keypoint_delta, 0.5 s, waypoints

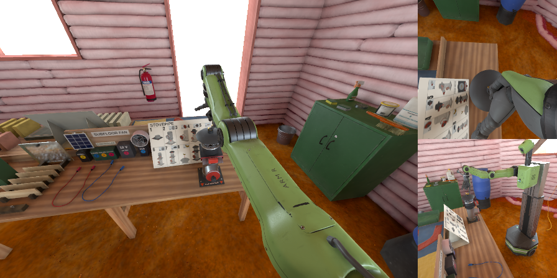R -19 324 627, -56 74 36, 70 66 -27, 38, tips 15 -13 123, 20 42 63, 5 40 64, -14 102 122. Base. Head -18 36. Camera 732, 0 59 81, 100 0 0

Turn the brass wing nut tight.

R490504481570491578532490547t500500500i500500500m500500500r503500499 B500500500
